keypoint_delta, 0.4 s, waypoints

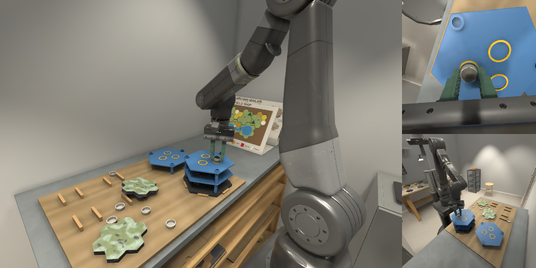R 79 319 679, 0 100 0, -98 0 20, 27. Base. Camera 458, 2 32 95, 100 -5 0

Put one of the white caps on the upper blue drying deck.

R499503500496501500505501498 B500500500
